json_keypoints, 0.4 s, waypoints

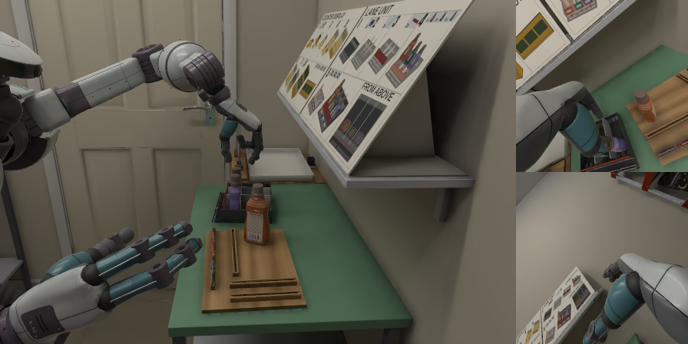R 543 -510 291, 71 68 17, 60 -71 36, 119, tips 21 -14 152, 30 130 154, 6 130 155. L 739 31 213, -9 7 -99, -99 5 10, 27, tips 21 -25 153, 22 -91 154, 8 -54 93. Camera 602 -948 548, 18 92 -36, 98 -18 2
{"right": {"points": [458.3, -591.5, 270.8, 501.6, -459.9, 266.6, 585.3, -559.2, 316.1], "thumb": [21.3, -13.6, 151.9], "index": [30.0, 129.6, 153.6], "middle": [5.7, 130.2, 154.5]}, "left": {"points": [749.7, 22.2, 332.0, 715.4, 31.9, 215.0, 761.8, 29.6, 210.5], "thumb": [21.3, -25.4, 153.1], "index": [21.9, -90.6, 154.3], "middle": [8.4, -54.4, 93.0]}}

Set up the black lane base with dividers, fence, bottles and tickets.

{"right": {"points": [458.4, -591.3, 270.8, 501.7, -459.7, 266.6, 585.4, -559.0, 316.1]}, "left": {"points": [757.9, -12.5, 339.5, 718.5, -18.4, 223.9, 760.3, -39.0, 220.2], "thumb": [21.3, -25.9, 153.8], "index": [21.4, -90.6, 154.2], "middle": [8.3, -54.4, 93.2]}}
